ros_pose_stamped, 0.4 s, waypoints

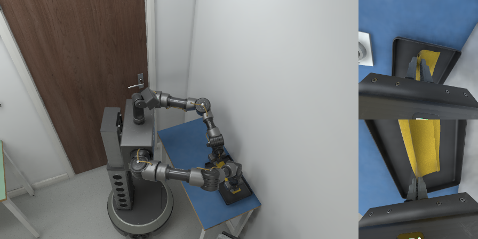R 644 -216 841, 10 5 -99, 92 38 11, 2. L 559 -13 842, 10 5 -99, 92 38 12, 10. Base. Camera 200 -1095 2597, 5 64 -77, 100 -2 5
right_pose: {position: {x: 0.6438, y: -0.2159, z: 0.8414}, orientation: {x: 0.554, y: 0.831, z: 0.049, w: 0.030}}
right_gripper: {position: 0.0022}
left_pose: {position: {x: 0.5594, y: -0.0125, z: 0.8416}, orientation: {x: 0.553, y: 0.831, z: 0.049, w: 0.030}}
left_gripper: {position: 0.0103}
base: {forward: 0.0000, left: 0.0000, turn_left: 0.000}

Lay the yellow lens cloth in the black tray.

right_pose: {position: {x: 0.6320, y: -0.2213, z: 0.8050}, orientation: {x: 0.554, y: 0.831, z: 0.047, w: 0.029}}
right_gripper: {position: 0.0402}
left_pose: {position: {x: 0.5465, y: -0.0178, z: 0.8056}, orientation: {x: 0.553, y: 0.831, z: 0.047, w: 0.029}}
left_gripper: {position: 0.0403}
base: {forward: 0.0006, left: 0.0000, turn_left: 0.000}
